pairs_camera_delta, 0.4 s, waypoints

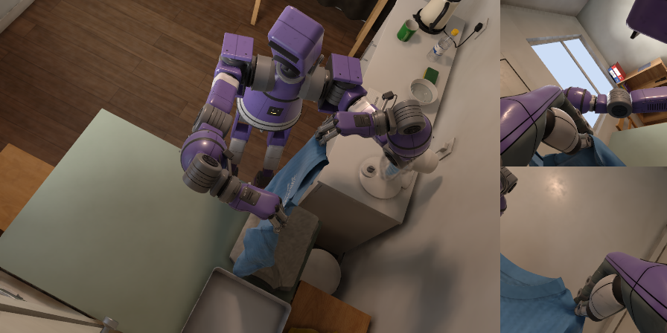R 72 128 969, 47 60 65, 77 8 -63, 0, tips 14 39 125, 22 48 125, 6 49 127, -12 47 122. L 188 -86 1080, -64 35 69, 76 17 62, 0, tips 16 -40 125, 21 -51 126, 5 -51 126, -13 -47 122. Base. Camera 2426, 16 -39 -91

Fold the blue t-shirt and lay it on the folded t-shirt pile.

R: position x=+0 y=+0 z=+0 thumb thumb_x=+5 thumb_y=+38 thumb_z=-20 index index_x=-3 index_y=-20 index_z=-10 middle middle_x=-1 middle_y=-13 middle_z=-7 ring ring_x=+0 ring_y=+1 ring_z=+0 | L: position x=+0 y=+0 z=+0 grip=+1 thumb thumb_x=+4 thumb_y=-36 thumb_z=-20 index index_x=-2 index_y=+23 index_z=-12 middle middle_x=-1 middle_y=+11 middle_z=-6 ring ring_x=+0 ring_y=-1 ring_z=+0 | base forward=+0 left=+0 turn_left=+0.0
